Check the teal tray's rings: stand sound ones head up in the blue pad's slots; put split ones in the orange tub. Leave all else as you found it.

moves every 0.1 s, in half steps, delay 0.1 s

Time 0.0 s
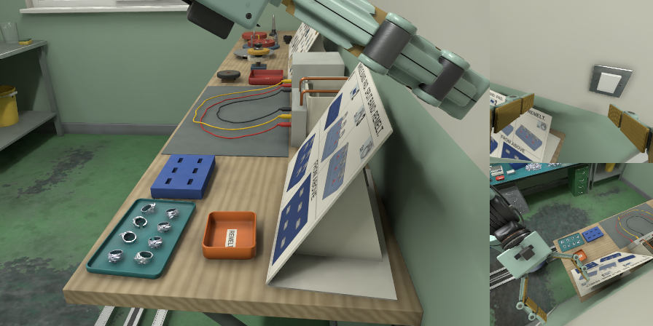C526 R540519342585551515513508401176e409377307

hold
R482500504
R457500511
R437498517
R436500519
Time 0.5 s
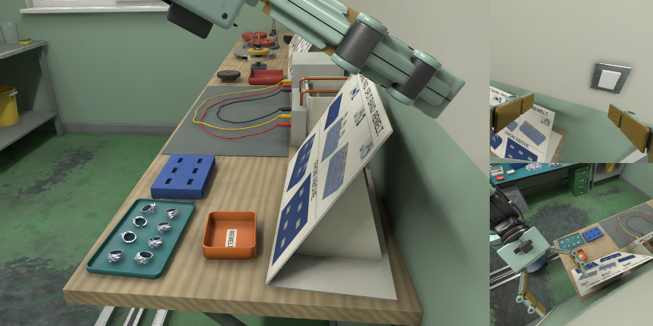C526 R532519344585550515513508401176e404375307

R453502515
R479500506
hold
R502502500
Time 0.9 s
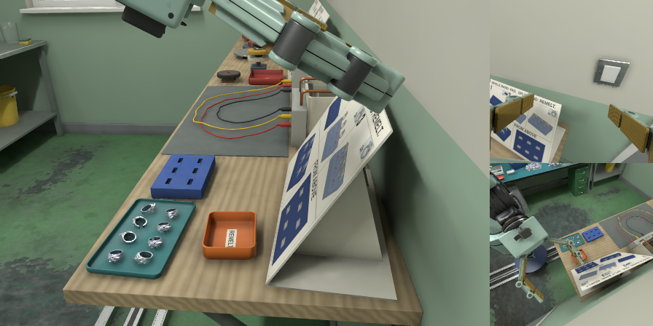C526 R526519346585550515513507401176e401374308

hold
B496500500
B487500500
B474500500
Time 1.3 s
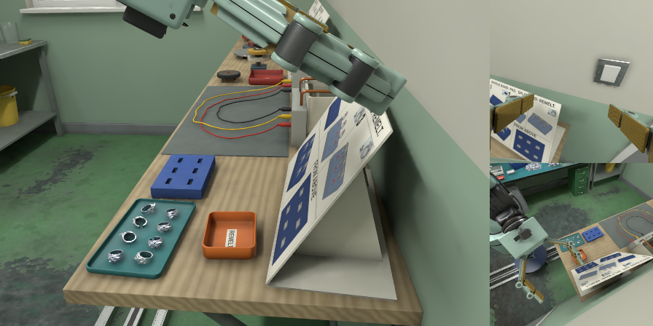C526 R526519345585551515513507401176e401374307

B462500500
B452500500
B445500499
B440500499
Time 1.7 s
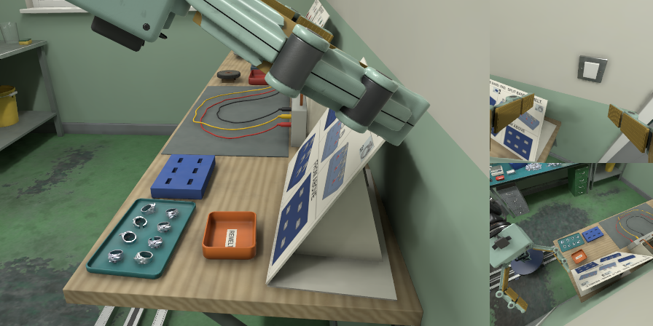C526 R524519328585551514512507401176e399374293

B440500500
B442500500
B448500500
B456500499
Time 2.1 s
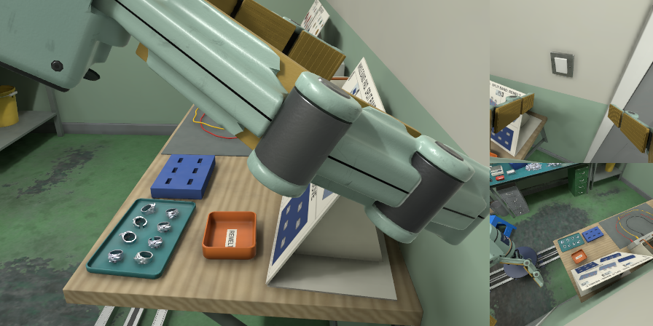C526 R521519303585551515513508401176e396374267

B466500499
B479500500
B491500500
hold
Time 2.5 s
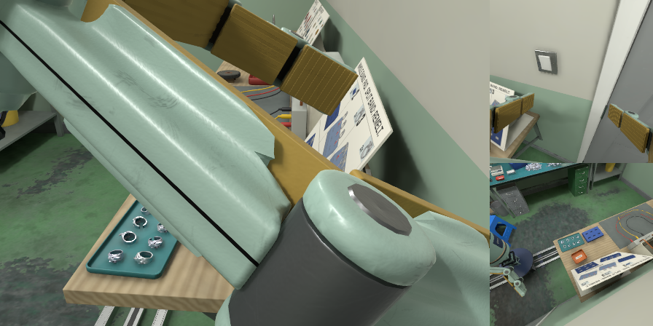C526 R520519289585550515513508401176e395374251

hold
hold
hold
hold
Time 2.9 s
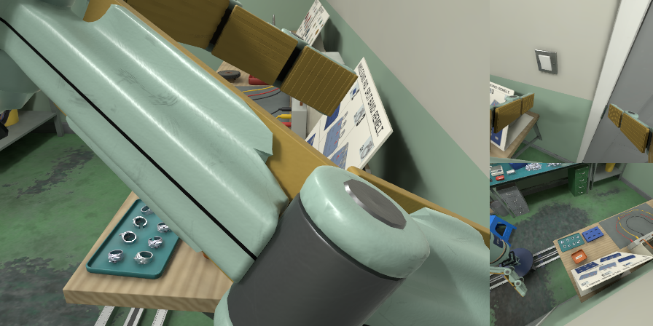C526 R520519290585551515513508401176e395374252

R476502523498498504500
R451506546495494509500
R432508564491492511500
R429512570492492515500
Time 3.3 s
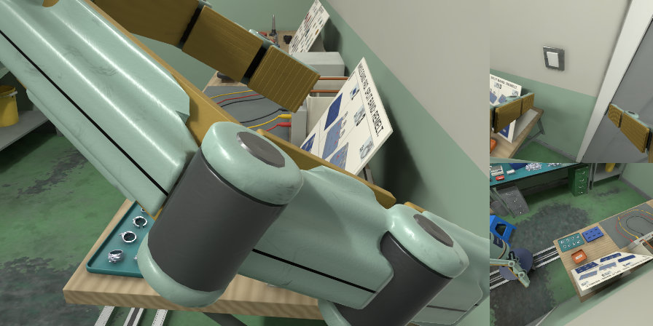C526 R513520296583554515515506401176e391374253

R426516576494490515500
R424516579494488515500
R426520578494488515500
R426522578496488515500
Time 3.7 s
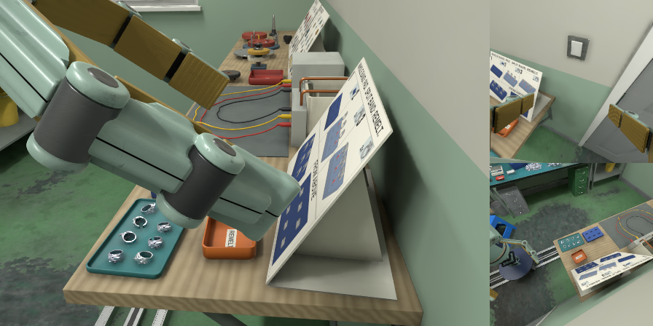C526 R495524314576563517521501402176e382372258

R430524578497486512500
R432528580497486510500
R434534579497486510500
R436538579499484508500
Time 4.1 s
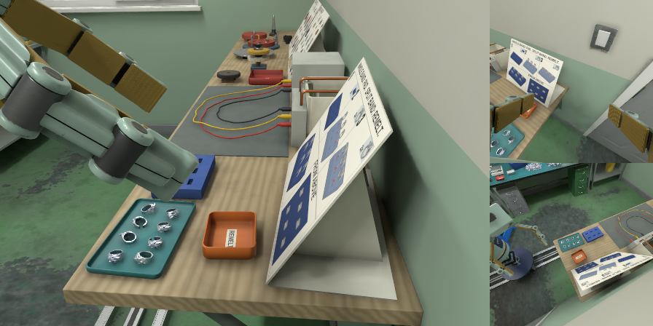C526 R482529328571568519527499404176e379373263

R440542579499484508500
R440546579501484506500
R444552578501484506500
R448556576502484504500
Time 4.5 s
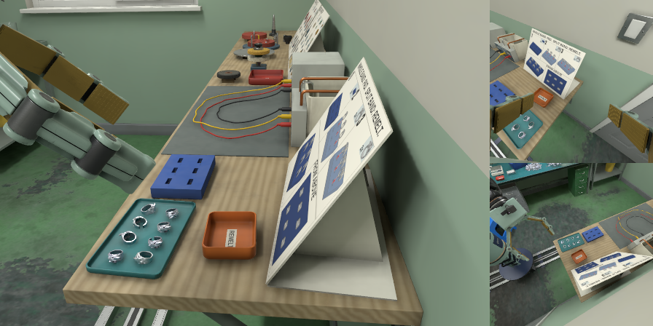C526 R468540347566571525537498407176e380377279

R450560576504484502500
R454564575504484502500
R460568575504484500500
R463572572506482497500
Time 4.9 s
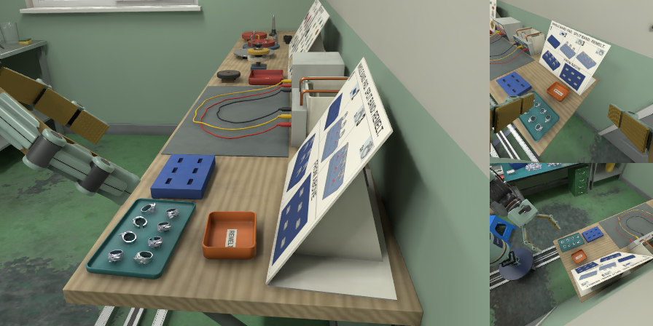C526 R459552361564570531545499411176e382382292

R465574572508482495500
R467576572508484495500
R470576574508484495500
R475578571507482493500
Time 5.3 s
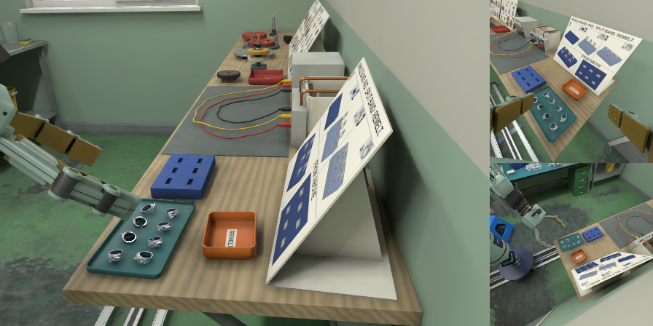C526 R452567376563567540554499416176e386395313

R483580566509482491500
R490578561509484491500
R501566550507488493500
R510548535506490495500
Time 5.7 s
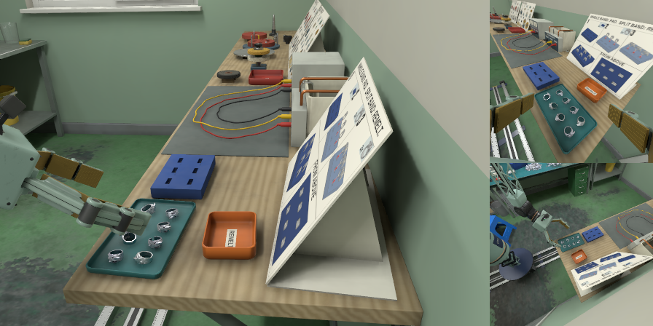C526 R449585391563560549563499422176e392417338

R508526515
R504510504
hold
hold
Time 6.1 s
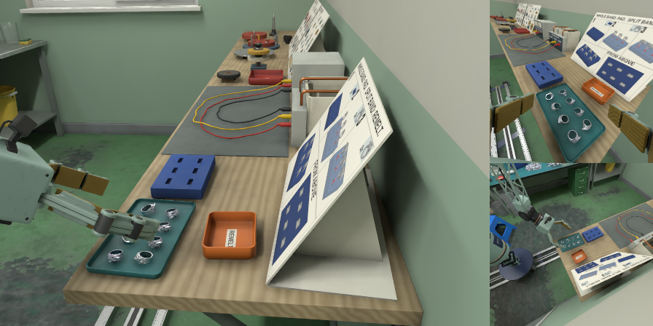C526 R450589393562559552564499424176e395421342

hold
hold
R500498502
R500498502
hold
